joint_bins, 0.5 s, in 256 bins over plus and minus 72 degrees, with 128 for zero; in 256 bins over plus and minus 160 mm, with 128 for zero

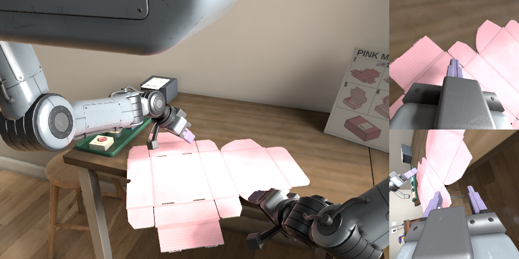R joints 24 50 -116 96 51 -14 103, 282 -180 753, 69 45 -57, -8 -73 -68, 63. L joints -3 -10 2 81 -16 -41 -17, 516 98 762, 58 -32 -75, -44 -90 4, 0. Torso joints 678. Base. Camera -336 -243 1289, 82 31 -48, 35 -94 -1

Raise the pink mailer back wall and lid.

128 128 128 128 128 128 128 172 152 129 105 102 174 126 145 0 128 128 128 128
